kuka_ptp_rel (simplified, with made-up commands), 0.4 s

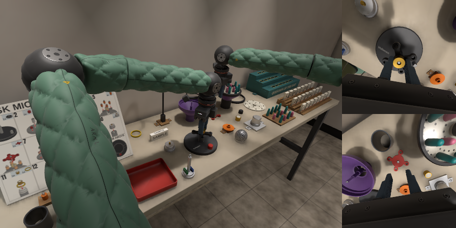R joints 107 40 -104 84 -77 88 -141, 897 -255 124, 0 0 -100, 6 -100 0, 33. L joints 113 18 -110 102 109 -74 118, 707 -87 81, -1 0 -100, 65 -76 -1, 27. Torso joints 462. Camera 104 273 587, 80 -28 -54, -31 -95 4

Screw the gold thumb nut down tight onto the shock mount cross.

L: PTP_REL {A1 -0.53, A2 0.19, A3 0.64, A4 0.19, A5 -0.87, A6 -0.37, A7 -5.17}
L: GRIP(0.0)
